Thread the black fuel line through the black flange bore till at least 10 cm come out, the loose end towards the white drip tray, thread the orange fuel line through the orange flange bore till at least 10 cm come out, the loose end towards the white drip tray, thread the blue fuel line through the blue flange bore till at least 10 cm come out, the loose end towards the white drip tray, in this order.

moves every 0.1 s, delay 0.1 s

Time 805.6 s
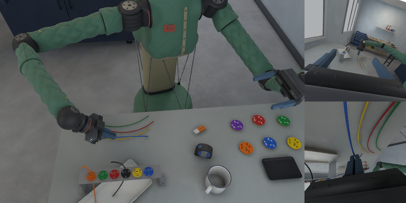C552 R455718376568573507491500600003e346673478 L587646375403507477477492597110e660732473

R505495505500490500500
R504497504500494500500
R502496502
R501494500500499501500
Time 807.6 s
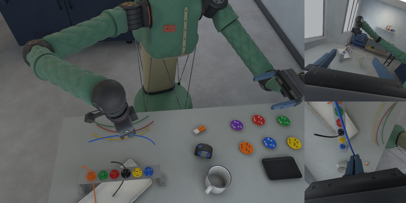C552 R478667347517598506466500594003e383649434 L587646375403507477477492597110e660732473

R521491471496497511500
R518494475496498509500
R513496482497499507500
R510497488497499505500
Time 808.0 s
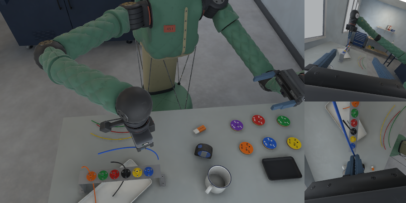C552 R486664335502600501462500593003e399642424 L587646375403507477477492597110e660732473

R506498493
R503498497499500501500
R501498500
hold
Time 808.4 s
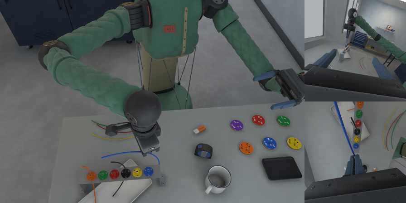C552 R488663332498600499462500592003e405641422 L587646375403507477477492597110e660732473

hold
hold
hold
hold
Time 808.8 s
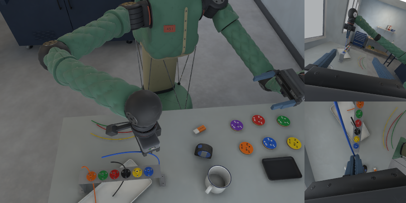C552 R489663332498600499462500592003e405641422 L587646375403507477477492597110e660732473

R500499502
hold
hold
hold
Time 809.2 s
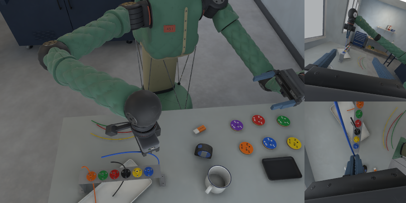C552 R488664332498600499462500592003e405641422 L587646375403507477477492597110e660732473

hold
hold
R500498502
hold
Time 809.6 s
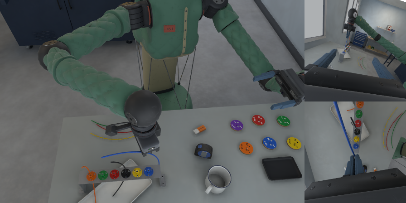C552 R488664332498600499462500592003e405641422 L587646375403507477477492597110e660732473

hold
R501498501
hold
hold
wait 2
